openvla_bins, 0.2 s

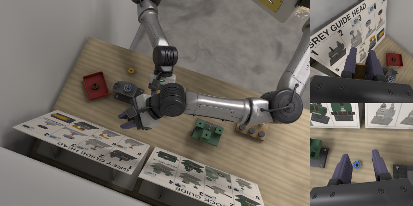R 19 -10 1176, -11 93 35, -99 -13 4, 42. L -90 56 948, -80 37 46, -25 -92 30, 22. Camera 1237, 0 -32 -95

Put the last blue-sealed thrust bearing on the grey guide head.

144 144 151 130 125 116 113 128 128 128 128 128 128 1
